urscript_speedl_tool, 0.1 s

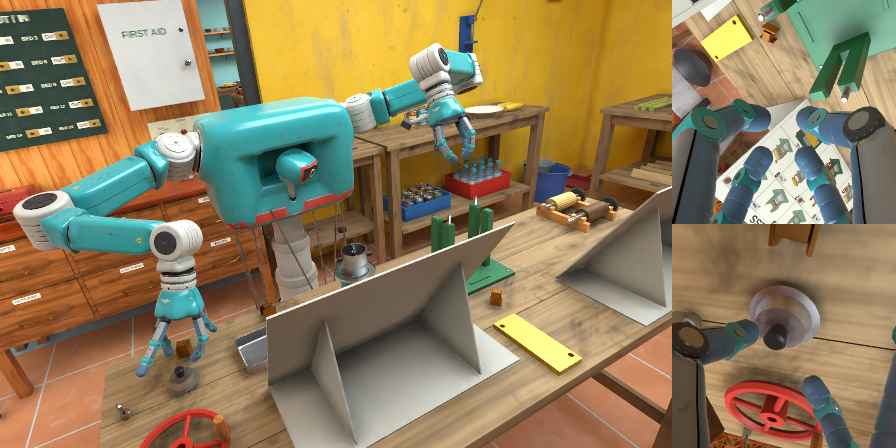R -341 492 537, -11 94 -32, 95 1 -31, 43, tips 0 -30 123, 94 0 110, 0 27 123, -94 0 110. L 250 261 838, 22 89 -41, -60 45 66, 27, tips 0 20 123, 21 0 123, 0 -20 123, -20 0 123. Base. Camera 1358, -5 43 90, 99 11 0

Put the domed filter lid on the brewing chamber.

speedl(in_tool([0.000, 0.000, 0.000, 0.00, 0.00, 0.00]), a=5) # right
rq_move(182) # right
set_thumb([0.000, -0.016, 0.008]) # right
set_index([0.020, 0.000, -0.010]) # right
set_middle([0.000, 0.078, 0.028]) # right
set_ring([-0.020, 0.000, -0.010]) # right
speedl(in_tool([0.000, 0.000, 0.000, 0.00, 0.00, 0.00]), a=5) # left
rq_move(201) # left
set_thumb([0.000, 0.000, 0.000]) # left
set_index([0.000, 0.000, 0.000]) # left
set_middle([0.000, 0.000, 0.000]) # left
set_ring([0.000, 0.000, 0.000]) # left
set_base([0.000, 0.000, 0.00])
